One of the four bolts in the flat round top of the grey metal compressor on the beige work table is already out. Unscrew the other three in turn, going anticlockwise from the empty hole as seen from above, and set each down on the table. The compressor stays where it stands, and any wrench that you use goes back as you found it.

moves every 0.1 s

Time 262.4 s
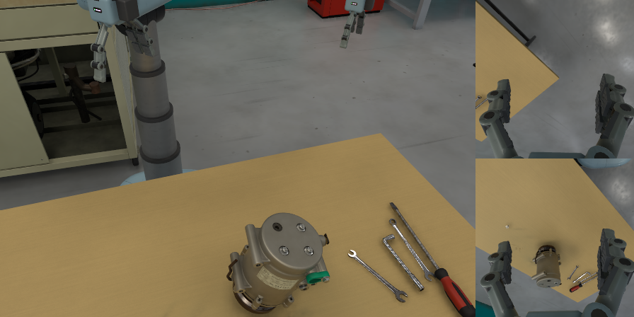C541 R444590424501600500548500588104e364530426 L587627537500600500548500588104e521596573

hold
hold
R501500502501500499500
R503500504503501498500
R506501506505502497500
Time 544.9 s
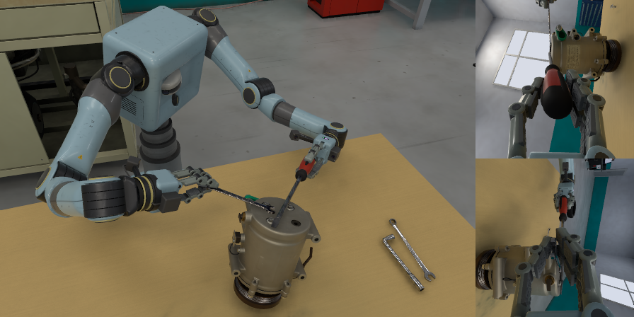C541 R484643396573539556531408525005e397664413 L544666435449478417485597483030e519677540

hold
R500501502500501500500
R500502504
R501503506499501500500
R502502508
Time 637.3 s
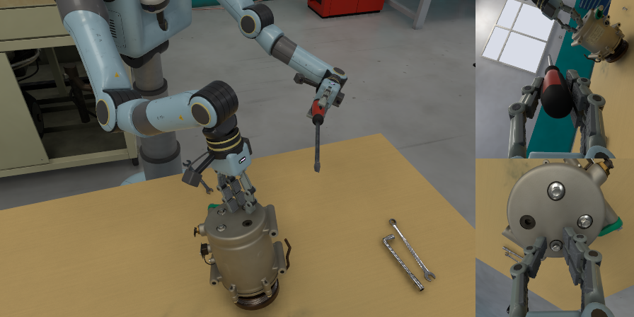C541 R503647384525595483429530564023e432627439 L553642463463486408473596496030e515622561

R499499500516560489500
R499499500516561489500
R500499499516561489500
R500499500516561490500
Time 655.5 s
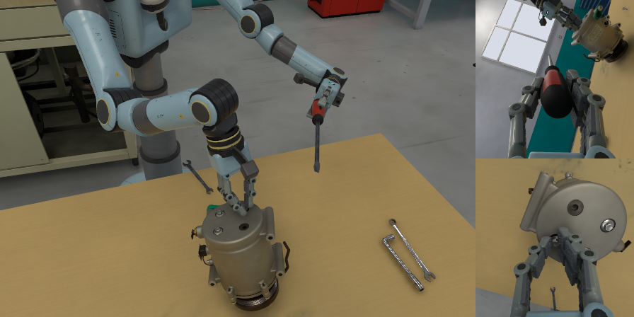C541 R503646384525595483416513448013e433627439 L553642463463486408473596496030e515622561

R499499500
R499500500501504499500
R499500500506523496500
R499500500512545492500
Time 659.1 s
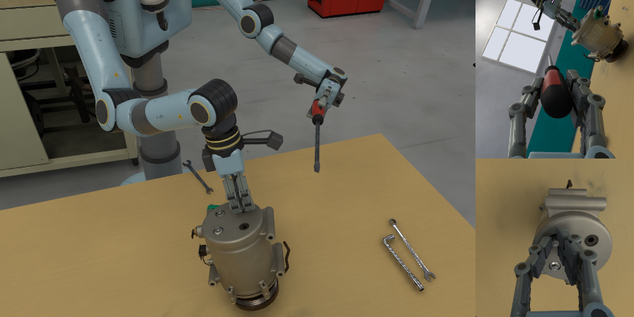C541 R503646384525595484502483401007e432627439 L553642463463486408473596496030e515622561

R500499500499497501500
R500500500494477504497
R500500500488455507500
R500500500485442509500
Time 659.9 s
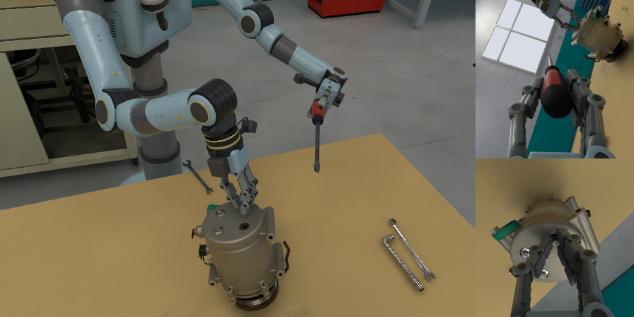C541 R502646384525595483590470467007e432627439 L553642463463486408473596496030e515622561

R500499499484439510500
R500499499484439510500
R500499500484439510500
R501499500484439511500
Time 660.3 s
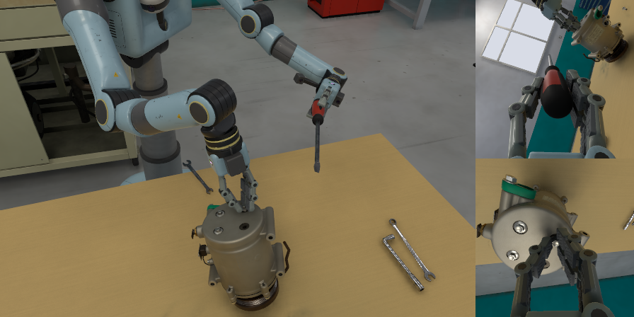C541 R502646384526595483590483541007e432627439 L553642463463486408473596496030e515622561

R501499500484439511500
R501499500485439510500
R500499500485439510500
R500499500484439510500
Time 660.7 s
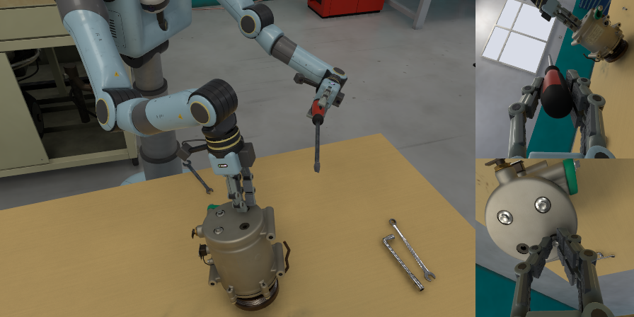C541 R503645384525595484530508595007e433626439 L553642463463486408473596496030e515622561

R500499500484440510500
R500499500484440510500
R500499500484439510500
R500500501484439510500
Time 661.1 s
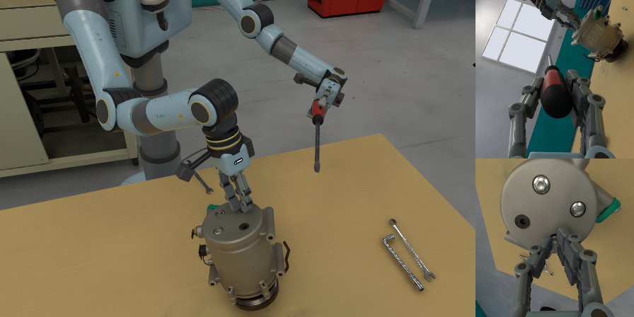C541 R503645384525595483449528581007e433626439 L553642463463486408473596496030e515622561

R500500501484439510500
R500500501484439510500
R500500501484439510500
R500500501485440510500
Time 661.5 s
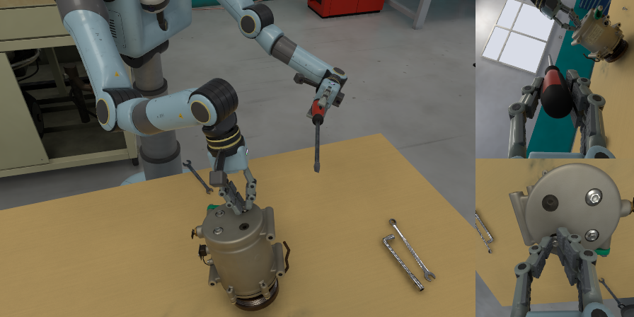C541 R503645384525595483403526498007e433627439 L553642463463486408473596496030e515622561

R500500501486444510516
R500500501490462506500
hold
R499500500
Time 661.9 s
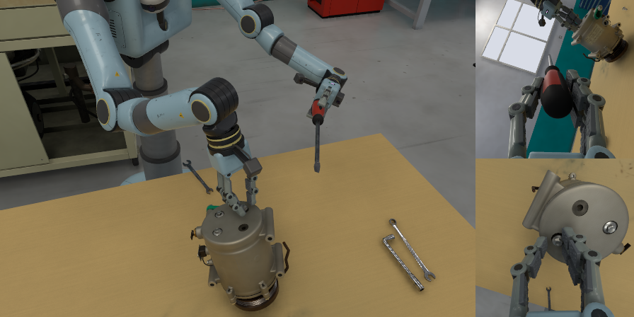C541 R503645384526595483417513446023e433627439 L553642463463486408473596496030e515622561

R499500500501504500500
R499500500506523496500
R500500500512545492500
R499500499515558490500
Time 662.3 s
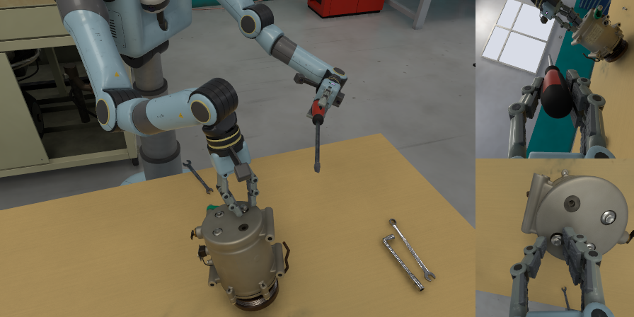C541 R503645384526595483406520473023e432627439 L553642463463486408473596496030e515622561

R500499499516561490500
R500499500516561490500
R500499501516561490500
R499499500515560490500
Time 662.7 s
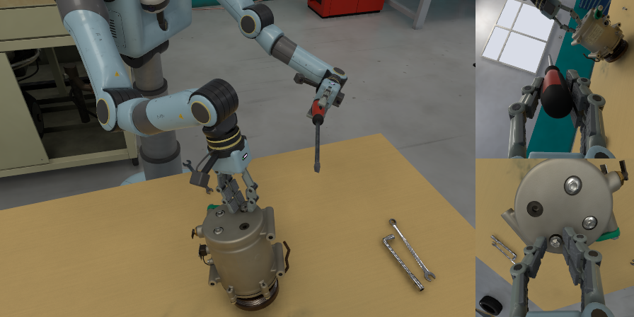C541 R503645384525595484423530556023e433626439 L553642463463486408473596496030e515622561

R499499500515560490500
R499499500515561490500
R499499500516561490500
R499500501516561490500
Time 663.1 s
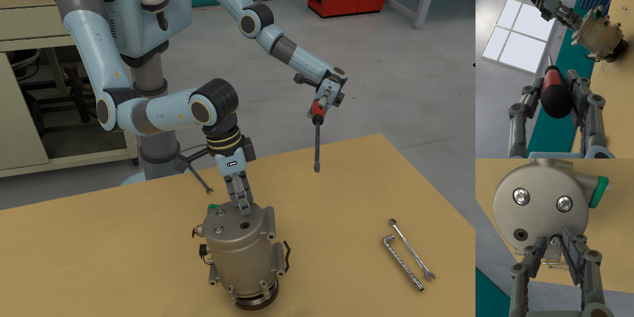C541 R503645384525595483494519598023e433627439 L553642463463486408473596496030e515622561

R499500501516561490500
R499500501515560490500
R499499500515560490500
R499499501515561489500
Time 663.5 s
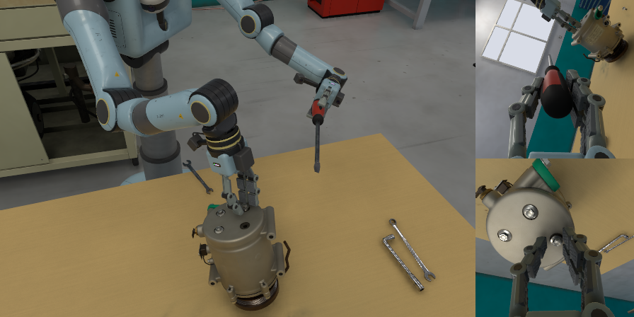C541 R503645384525595483570494571023e433627439 L553642463463486408473596496030e515622561

R499499501516561489500
R499500501516561490500
R499499500516560490500
R500499501515560490500
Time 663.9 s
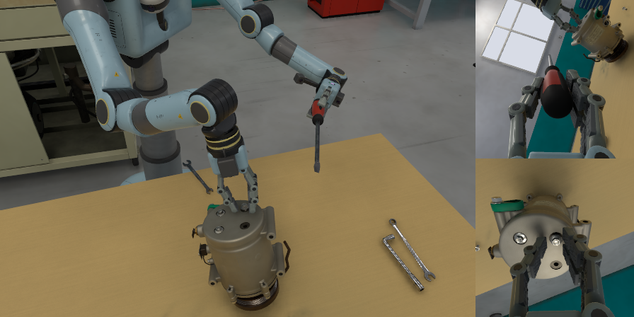C541 R502646384525595484596474493023e432627439 L553642463463486408473596496030e515622561

R500499501515561490500
R500500501515561490500
R500499501515561489500
R500499501515560489500
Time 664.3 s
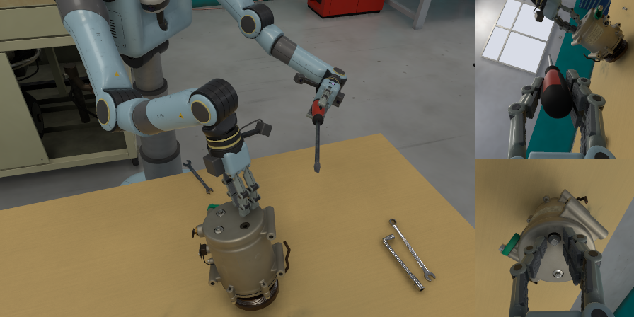C541 R503646384525595483553472420023e433627439 L553642463463486408473596496030e515622561

R500499501515557490500
R500499501510538494500
R500499501504516497500
hold
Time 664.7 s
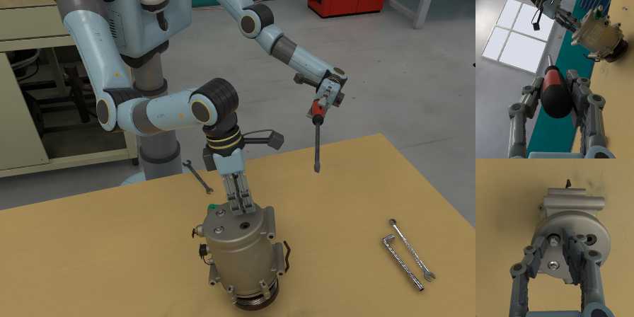C541 R503645384525595483501482402023e433627439 L553642463463486408473596496030e515622561

R499500500
hold
hold
R500499501
R500499502500500500483
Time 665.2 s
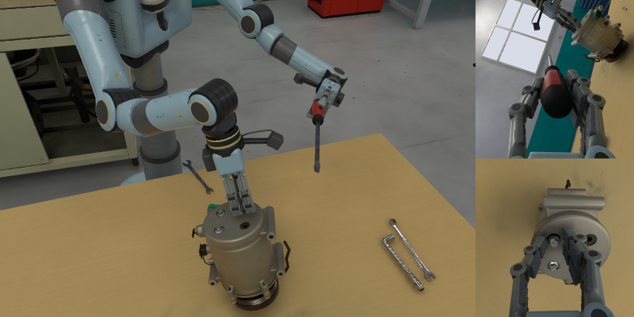C541 R503646384525595483501482402023e432627439 L553642463463486408473596496030e515622561

hold
hold
hold
hold
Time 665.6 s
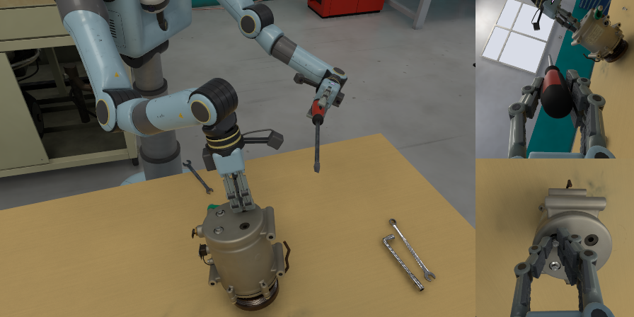C541 R503646384525595483501482402007e432627439 L553642463463486408473596496030e515622561

hold
R500499500497488502500
R500499500491466506500
R500499500487447509500
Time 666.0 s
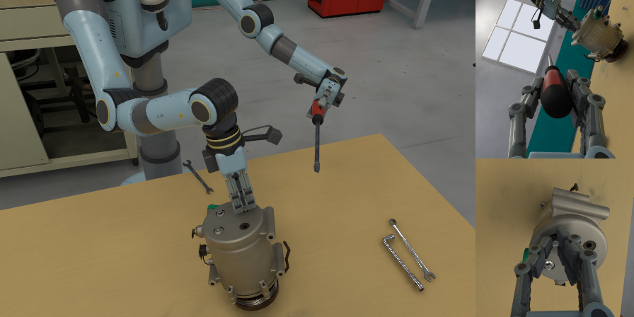C541 R503646384525595483521478405007e433627439 L553642463463486408473596496030e515622561

R500499500485440510500
R500499500485439510500
R500499500484439510500
R500499500484439510500
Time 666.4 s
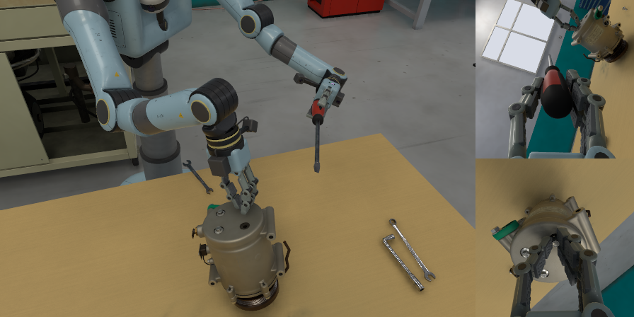C541 R503646384525595483590471467007e433627439 L553642463463486408473596496030e515622561

R500499499484439510500
R500499499485439510500
R500499499485439510500
R500499500485439510500
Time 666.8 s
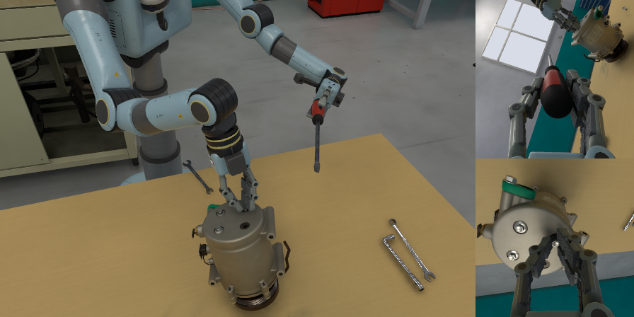C541 R503645384525595484585486550007e433627439 L553642463463486408473596496030e515622561

R500499500484439510500
R500499500484439510500
R500499500484439510500
R500499500484439510500
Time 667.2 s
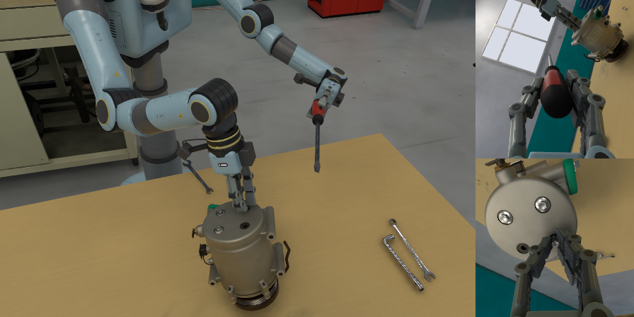C541 R503645384525595484520512597007e433627439 L553642463463486408473596496030e515622561

R500499500484439510500
R500499501484440510500
R500499501484440510500
R500499501484439510500
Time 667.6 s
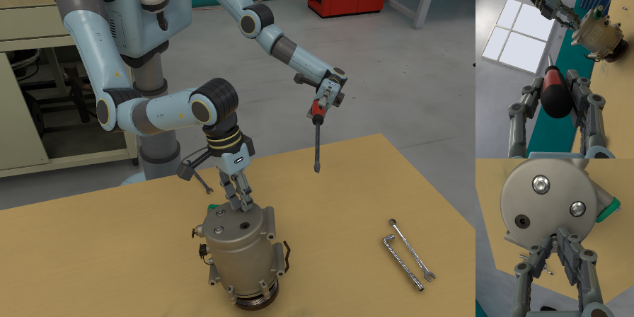C541 R503645384525595483440529575007e433627439 L553642463463486408473596496030e515622561

R500499501484439510500
R500499501485439510500
R500499501484440510500
R499499501484439510500
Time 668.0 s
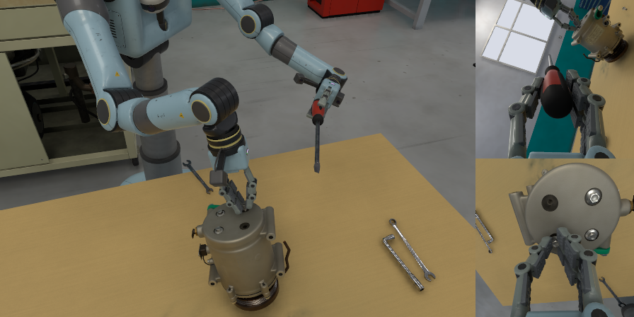C541 R503645384525595484404527510007e433627439 L553642463463486408473596496030e515622561

R499500501484439510500
R499500501488452508515
R500500501493474504500
hold
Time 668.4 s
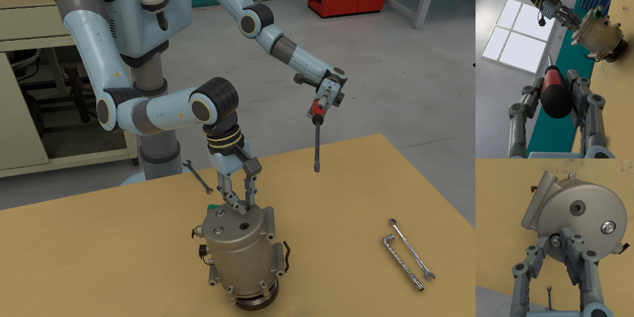C541 R503645384525595483417513446021e433627439 L553642463463486408473596496030e515622561

hold
hold
R499500500
R499500500504513498500
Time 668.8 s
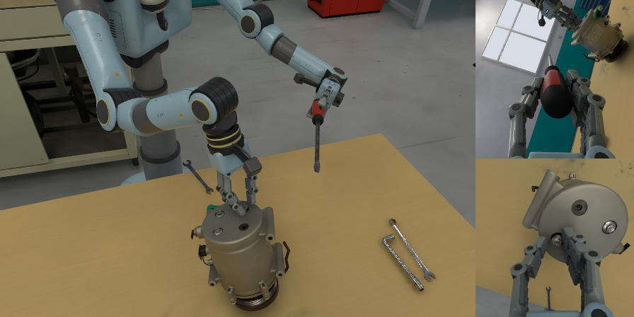C541 R503645384525595483417513446022e433627439 L553642463463486408473596496030e515622561

R500500500509535494500
R500500500514553491500
R500499500515559490500
R499499500516560490500
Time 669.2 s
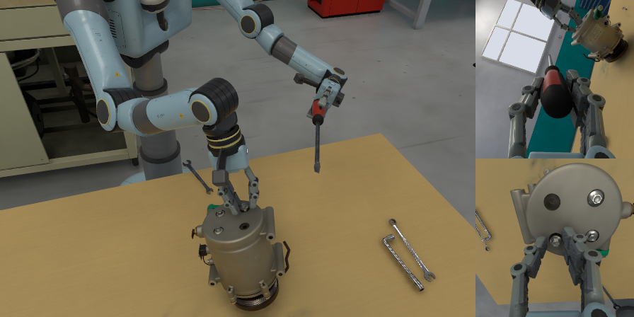C541 R503645384525595483405528515022e433627439 L553642463463486408473596496030e515622561

R499499500516561490500
R499499500516561490500
R499499500515561490500
R499499500515561490500
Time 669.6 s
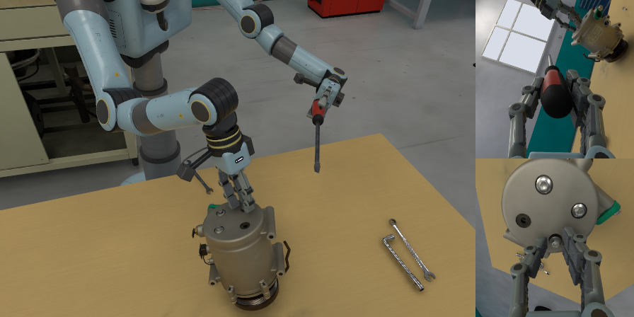C541 R503645384525595484445528579022e433627439 L553642463463486408473596496030e515622561

R499499500515561490500
R499499500516560490500
R499500500516560490500
R499500500516561490500
